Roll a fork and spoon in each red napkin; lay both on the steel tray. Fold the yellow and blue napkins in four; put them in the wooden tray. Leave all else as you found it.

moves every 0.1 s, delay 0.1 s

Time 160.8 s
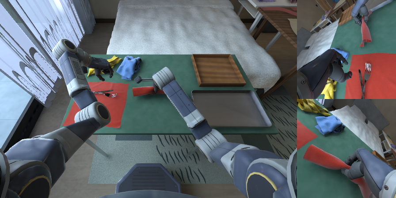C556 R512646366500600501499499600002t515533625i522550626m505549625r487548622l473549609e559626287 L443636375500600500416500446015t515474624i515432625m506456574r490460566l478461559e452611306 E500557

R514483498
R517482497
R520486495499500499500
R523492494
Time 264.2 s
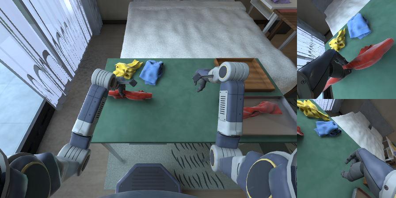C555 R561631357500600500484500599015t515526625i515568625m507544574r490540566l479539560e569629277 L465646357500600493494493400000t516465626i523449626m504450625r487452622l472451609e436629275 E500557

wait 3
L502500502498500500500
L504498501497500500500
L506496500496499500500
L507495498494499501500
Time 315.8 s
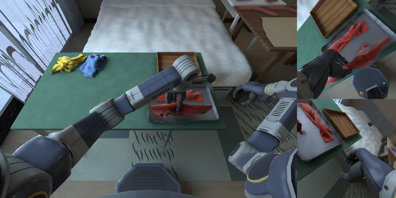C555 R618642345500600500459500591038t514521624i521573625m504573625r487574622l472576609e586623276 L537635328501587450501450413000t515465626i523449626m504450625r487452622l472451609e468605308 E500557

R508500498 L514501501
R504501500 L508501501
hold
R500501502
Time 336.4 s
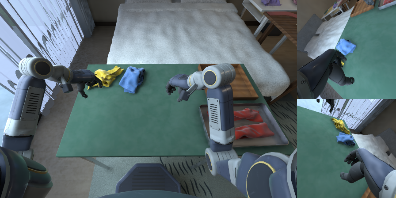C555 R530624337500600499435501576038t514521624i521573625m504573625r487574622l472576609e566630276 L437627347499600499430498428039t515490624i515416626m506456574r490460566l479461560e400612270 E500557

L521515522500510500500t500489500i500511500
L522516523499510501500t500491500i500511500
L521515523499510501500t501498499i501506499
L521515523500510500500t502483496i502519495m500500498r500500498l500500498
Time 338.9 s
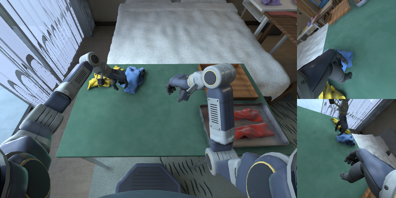C555 R530623337500600499435501576038t514521624i521573625m504573625r487574622l472576609e566630276 L460656372495600498406494467017t515476624i515431625m506457574r490460566l479461560e415605300 E500557

L501512503
L500511504
L500509504
L500507504
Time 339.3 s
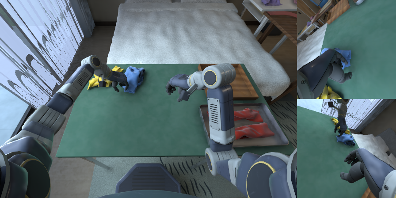C555 R530623337500600499435501576038t514521624i521573625m504573625r487574622l472576609e566630276 L460659372495600498406494467017t515476624i515431625m506457574r490460566l479461560e416606300 E500557

L499505503500501500500
hold
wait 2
L500503504
L500505504
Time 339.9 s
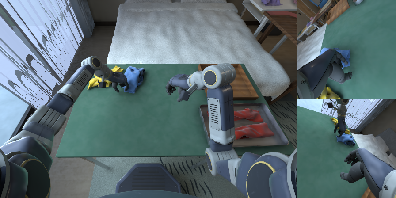C555 R530623337500600499435501576038t514521624i521573625m504573625r487574622l472576609e566630276 L460660372495600498405495468017t515476624i515431625m506457574r490460566l479461560e416606300 E500557

hold
L500506503
hold
hold
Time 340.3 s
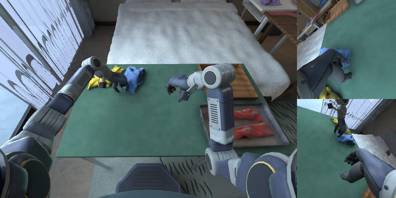C555 R530623337500600499435501576038t514521624i521573625m504573625r487574622l472576609e566630276 L460660372495600499405495468017t515476624i515431625m506457574r490460566l479461560e416607300 E500557

hold
hold
L499505503
Li500499501
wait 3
L497505502
L493505501
L490505499
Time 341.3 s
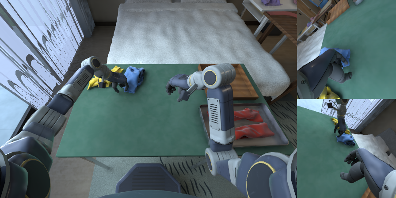C555 R530623337500600499435501576038t514521624i521573625m504573625r487574622l472576609e566630276 L459660372495600499405495468018t515476624i515430626m506457574r490460566l479461560e415607299 E500557

L488505499
L488505499i500501500
L488505499
L488505498
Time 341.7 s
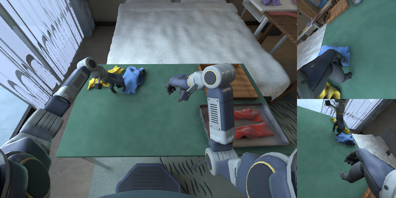C555 R530623337500600499435501576038t514521624i521573625m504573625r487574622l472576609e566630276 L455660370495600499405495468018t515476624i515430626m506457574r490460566l479461560e413608297 E500557

L488505498
L487505498
L487505499i500502499
L487505499
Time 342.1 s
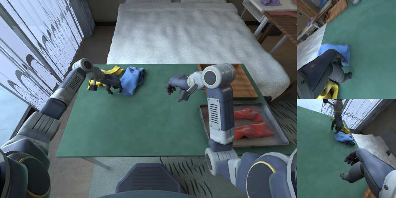C555 R530623337500600499435501576038t514521624i521573625m504573625r487574622l472576609e566630276 L450660368495600499405495468017t515476624i515430626m506457574r490460566l479461560e411608294 E500557

L488505499
L488504499
L488504498
L491504499
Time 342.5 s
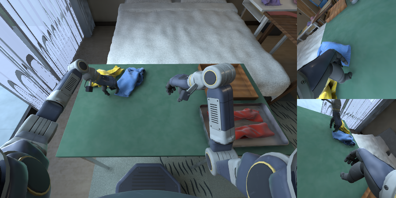C555 R530623337500600499435501576038t514521624i521573625m504573625r487574622l472576609e566630276 L445660366495600499405495468017t515476624i515432625m506457574r490460566l479461560e410609292 E500557

L495504501
hold
Li499499500
Li499499501
L500502503
L500500504500501500500i500499501
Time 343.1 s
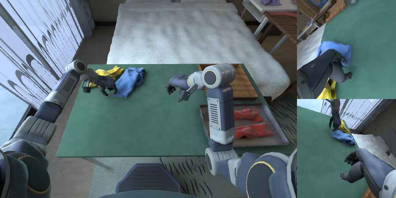C555 R530623337500600499435501576038t514521624i521573625m504573625r487574622l472576609e566630276 L444660366495600499405495468017t515476624i515432625m506457574r490460566l479461560e409609291 E500557

L502498504500503499500i500499500
L503495504500504498500
L505495504500507498500
L508497505500511499500
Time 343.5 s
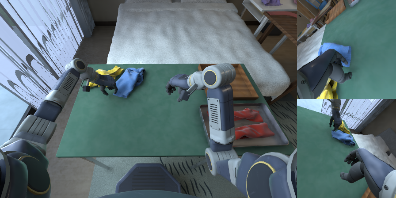C555 R530623337500600499435501576038t514521624i521573625m504573625r487574622l472576609e566630276 L445658366497600499404497473017t515476624i515430626m506457574r490460566l479461560e410608293 E500557

L511500505500513499500i500501500
L513503505499514498500
L512504505499514498500
L512504506500514499500
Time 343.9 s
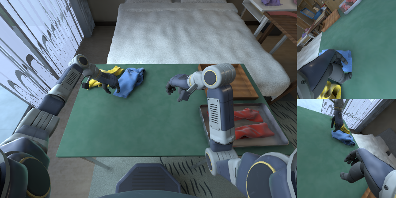C555 R530623337500600499435501576038t514521624i521573625m504573625r487574622l472576609e566630276 L451657367499600499400499492017t515476624i515431626m506457574r490460566l479461560e413604300 E500557

L509505506500512499500
L506508505500508499500
L503510505
L501510504
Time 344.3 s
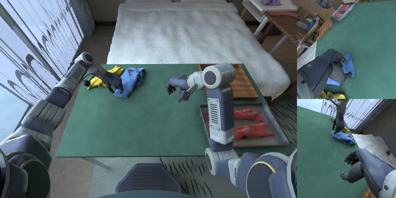C555 R530623337500600499435501576038t514521624i521573625m504573625r487574622l472576609e566630276 L454659367500600500400500507017t515476624i515431626m506457574r490460566l479461560e417603304 E500557

L500508504
hold
hold
hold
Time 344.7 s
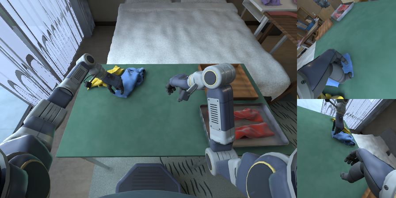C555 R530623337500600499435501576038t514521624i521573625m504573625r487574622l472576609e566630276 L454660367500600500400500507017t515476624i515431626m506457574r490460566l479461560e417603304 E500557

hold
L499504504
hold
hold
L500503504
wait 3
L499505504
L499506504
L500506504
L500507504
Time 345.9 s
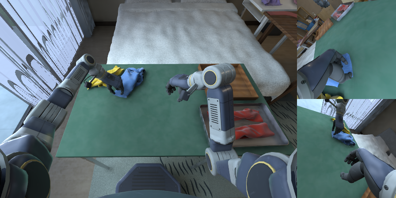C555 R530623337500600499435501576038t514521624i521573625m504573625r487574622l472576609e566630276 L455660367501600500400501507017t515476624i515431625m506457574r490460566l479461560e417603304 E500557

hold
Li500499500
hold
Li500498500
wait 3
Lt500496500i500503500
L500506504
L501507504i500504500
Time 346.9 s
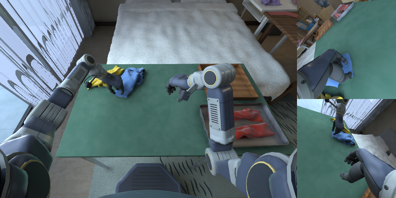C555 R530623337500600499435501576038t514521624i521573625m504573625r487574622l472576609e566630276 L455661367501600500400501507014t515473624i515433625m506457574r490460566l479461560e417603304 E500557

L501507504t500496500i500504500
L501506503t500496500i500504500
L501507503t500496500i500504500
L501507504t500496500i500504500
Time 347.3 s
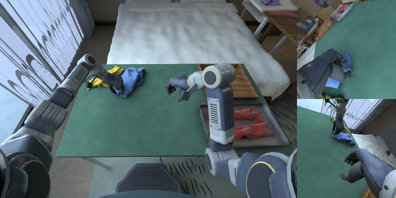C555 R530623337500600499435501576038t514521624i521573625m504573625r487574622l472576609e566630276 L456661367501600500400500507009t515470624i515437625m506457574r490460566l479461560e418604304 E500557

L502506504t500496500i500504500
L502507503t500495500i500504500
Lt500495500i500504500
L501507503t500495500i500504500
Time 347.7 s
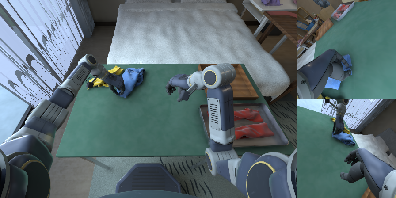C555 R530623337500600499435501576038t514521624i521573625m504573625r487574622l472576609e566630276 L457660367500600501400500507003t515467625i516441625m506457574r490460566l479461560e418604304 E500557

L502507503t500494500i500505500
Lt500494499i500505500
Lt501493499i501505500
Lt501493499i501505499
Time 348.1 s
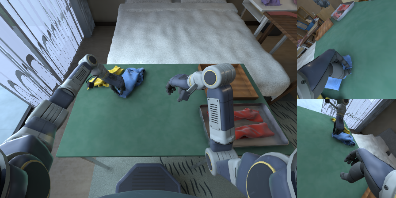C555 R530623337500600499435501576038t514521624i521573625m504573625r487574622l472576609e566630276 L457660367500600501400500507000t515462625i516447626m506457574r490460566l479461560e418604304 E500557

Li501505499
hold
Lt501486495i502515495m500500498r500500498l500500498
Lt502477491i504523490m500500497r500500497l501500497
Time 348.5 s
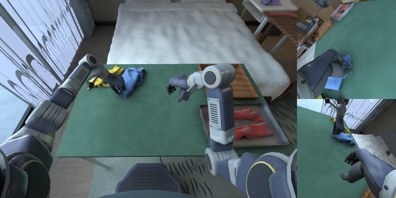C555 R530623337500600499435501576038t514521624i521573625m504573625r487574622l472576609e566630276 L457660367500600501400500507000t515462625i516447626m506457574r490460566l478461559e418604304 E500557

Lt503474489i505526488m500500497r500500497
Lm500500497r500500497l501499497
L499503504m500500497r500500497
L499502503m500500497r500500497l500500498
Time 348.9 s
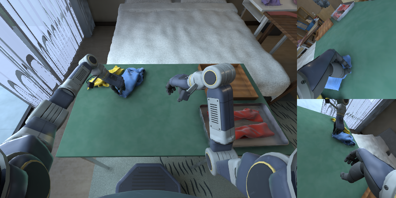C555 R530623337500600499435501576038t514521624i521573625m504573625r487574622l472576609e566630276 L457660367500600500400500507000t515461625i517448626m506456569r490460561l479460555e418604304 E500557

L499499501499499500500m500500497r500500497l500500498
L498494499499498500500m500500497l500500498
L497490499500497500500m500500497r500499497l500499498
L497487499500497500500m500500497l500499498
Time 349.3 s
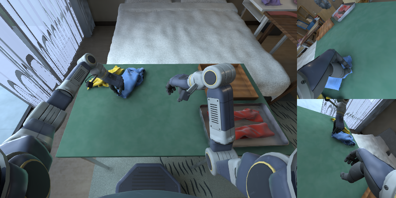C555 R530623337500600499435501576038t514521624i521573625m504573625r487574622l472576609e566630276 L457657365500600500400500504000t515461625i517448626m506456566r490460558l479460553e416605301 E500557

L498487499499497500500m500499498
L498489500m500499498r499499499l500499499
L499492501499498500500
L499494501m500499499r500498499
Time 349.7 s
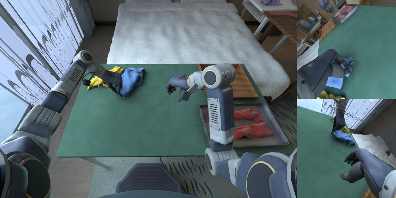C555 R530623337500600499435501576038t514521624i521573625m504573625r487574622l472576609e566630276 L456651364500600499400500500000t515461625i517448626m506455563r490459557l478459551e413605299 E500557

L499497502
hold
L500502503
hold
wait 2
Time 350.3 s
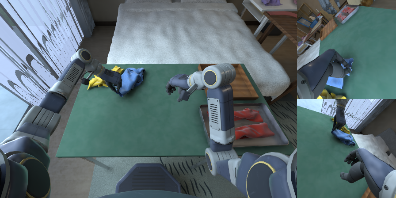C555 R530623337500600499435501576038t514521624i521573625m504573625r487574622l472576609e566630276 L456649363500600499400500499000t515461625i517448626m506455562r490457556l478458551e413605299 E500557

hold
L500503504
L500503505
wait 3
L501498503500499499500
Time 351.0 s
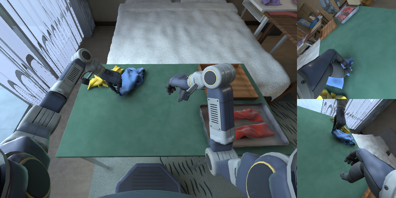C555 R530623337500600499435501576038t514521624i521573625m504573625r487574622l472576609e566630276 L456650364500600499400500499000t515461625i517448626m506455562r490457556l478458551e413605299 E500557

L503492503500498499500
L505485504500498498500
L506480505500497497500
L508476505500496496500e488501489
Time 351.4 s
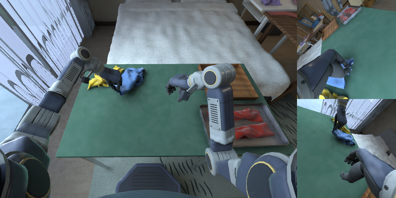C555 R530623337500600499435501576038t514521624i521573625m504573625r487574622l472576609e566630276 L458644364503600500400503497000t515461625i517448626m506455562r490457556l478458551e412604299 E500557

L509472505500496496500
L509471505500496496500
L510471505500496496500
L510470505500496496500
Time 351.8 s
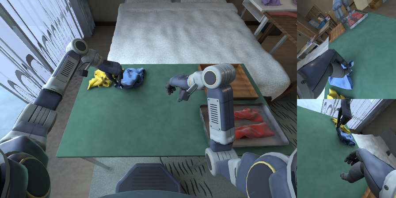C555 R530624337500600499435501576038t514521624i521573625m504573625r487574622l472576609e566630276 L462631365508600501401508490000t515461625i517448626m506455562r490457556l478458551e411602300 E500557

L510470505500496496500
L509471505500496496500
L510471504501496496500e490497494
L510471502501496495500e489498494
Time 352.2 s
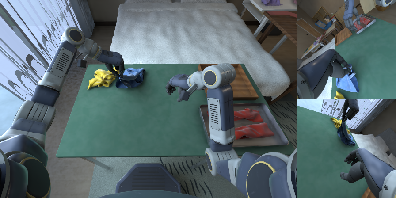C555 R530624337500600499435501576038t514521624i521573625m504573625r487574622l472576609e566630276 L466617366514599502402514484000t515461625i517448626m506455562r490457556l478458551e410599302 E500557

L510471501500496495500
L510471499500496495500
L510470497501496495500
L510471496502496495500
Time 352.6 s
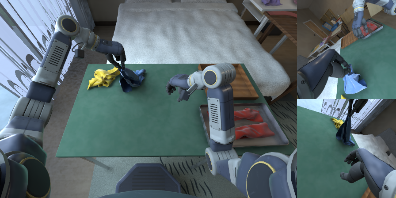C555 R530623337500600499435501576038t514521624i521573625m504573625r487574622l472576609e566630276 L471603365521598505405521478000t515461625i517448626m506455562r490457556l478458551e409597303 E500557

L510471496501497494500
L511471496501497494500
L511471496501497495500e492496496
L511471496501497495500e491494496
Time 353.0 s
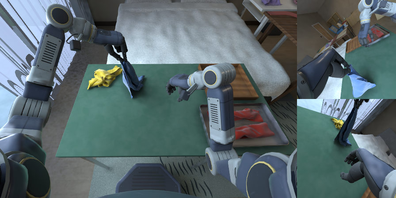C555 R530623337500600499435501576038t514521624i521573625m504573625r487574622l472576609e566630276 L476590362528596508408529474000t515461625i517448626m506455562r490457556l478458551e409595304 E500557

L510471495501496494500
L509471493501496494500
L507472491501497495500
L506473487502497495500
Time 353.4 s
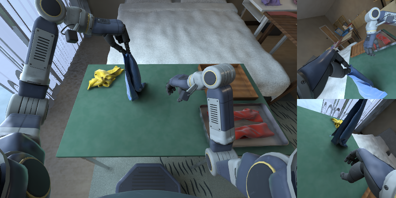C555 R530624337500600499435501576038t514521624i521573625m504573625r487574622l472576609e566630276 L480577358535593512412537470000t515462625i517448626m506455562r490457556l478458551e408593305 E500557

L505475484502496495500
L503475483502496495500
L503475483502496495500e488494494
L503477484501497495500e488493495
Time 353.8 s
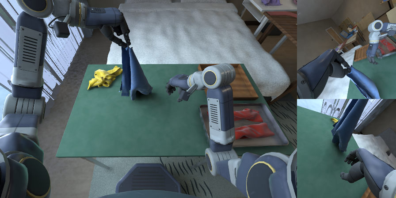C555 R530624337500600499435501576038t514521624i521573625m504573625r487574622l472576609e566630276 L482566351540590517417544466000t515462625i517448626m506455562r490457556l478458551e406592304 E500557

L502481487501497496500
L502486491501498496500
L502490494
L501495498
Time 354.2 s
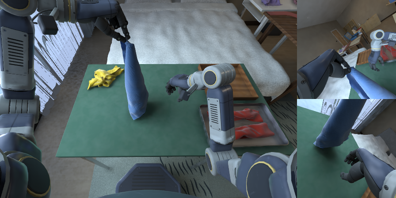C555 R530624337500600499435501576038t514521624i521573625m504573625r487574622l472576609e566630276 L483558345545587521421549464000t515462625i517448626m506455562r490457556l478458551e405591304 E500557

hold
L500500502500500499500
hold
hold
